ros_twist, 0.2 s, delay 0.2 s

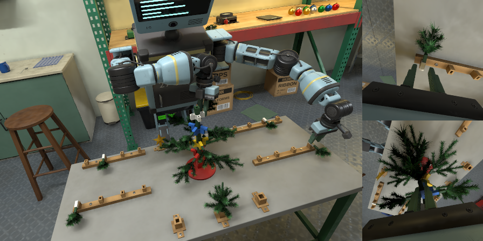R 397 41 294, 13 -13 -98, 70 71 0, 11. L 502 561 78, -26 0 -97, 1 -100 0, 30. Base. Camera 1113 -186 769, -82 15 -56, 24 97 -9

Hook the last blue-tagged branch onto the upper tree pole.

right_twist: {linear: {x: 0.006, y: -0.008, z: -0.006}, angular: {x: 0.00, y: 0.00, z: 0.00}}
right_gripper: {position: 0.000}
left_twist: {linear: {x: 0.004, y: 0.004, z: -0.011}, angular: {x: 0.00, y: 0.00, z: 0.00}}
left_gripper: {position: 0.030}
cmd_vel: {linear: {x: 0.000, y: 0.000}, angular: {z: 0.00}}
